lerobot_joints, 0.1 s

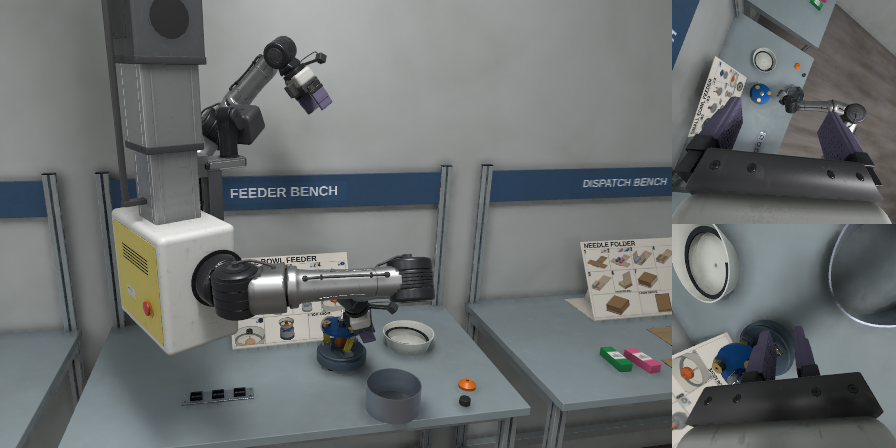R joints 94 36 -120 116 52 -63 -44, 509 -151 158, 43 0 -90, -61 -74 -29, 24. L joints 135 18 -71 70 105 -100 51, 470 45 803, 50 -32 -80, -27 -94 20, 94. Torso joints 447. Base. Camera -470 -1156 922, 62 73 -29, 77 -64 2
{"right_j1.pos": 94.0, "right_j2.pos": 36.0, "right_j3.pos": -119.8, "right_j4.pos": 115.6, "right_j5.pos": 52.1, "right_j6.pos": -62.9, "right_j7.pos": -43.8, "right_grip.pos": 25, "left_j1.pos": 134.8, "left_j2.pos": 18.0, "left_j3.pos": -71.4, "left_j4.pos": 69.7, "left_j5.pos": 105.0, "left_j6.pos": -99.8, "left_j7.pos": 51.0, "left_grip.pos": 100, "t1.pos": 446.9, "forward.pos": 0.0, "left.pos": 0.0, "turn_left.pos": 0.0}

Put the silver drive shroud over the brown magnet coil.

{"right_j1.pos": 93.8, "right_j2.pos": 40.0, "right_j3.pos": -126.1, "right_j4.pos": 119.5, "right_j5.pos": 39.4, "right_j6.pos": -60.3, "right_j7.pos": -60.6, "right_grip.pos": 25, "left_j1.pos": 134.9, "left_j2.pos": 18.0, "left_j3.pos": -71.4, "left_j4.pos": 69.7, "left_j5.pos": 105.0, "left_j6.pos": -99.8, "left_j7.pos": 51.0, "left_grip.pos": 100, "t1.pos": 446.4, "forward.pos": 0.0, "left.pos": 0.0, "turn_left.pos": 0.0}
